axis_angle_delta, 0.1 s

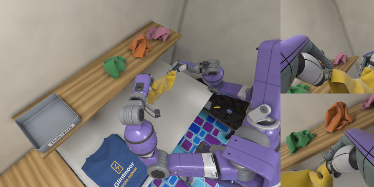R 528 -34 1183, 39 79 -47, 90 -44 2, 0, tips 15 46 125, 21 55 127, 3 49 125, -13 47 122. L 521 163 1292, 14 -67 -73, -52 58 -63, 0, tips 16 -50 120, 22 -60 126, 5 -45 120, -12 -50 122. Base. Camera 288 509 1826, 36 -42 -83, -76 -65 0

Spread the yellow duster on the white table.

right position: -0.2 -0.7 1.2; rotation: -0.89 0.41 0.18 8.2; thumb: 0.7 4.5 -2.8; index: -0.3 -3.0 -1.6; middle: 0.2 -1.4 -0.8; ring: 0.0 0.1 0.0
left position: 0.0 0.7 -1.4; rotation: -0.30 0.50 0.81 3.1; thumb: 0.4 -2.9 -1.9; index: -0.2 2.9 -1.4; middle: 0.0 0.3 -0.1; ring: 0.0 0.0 0.0
base: 0.0 0.0 0.0
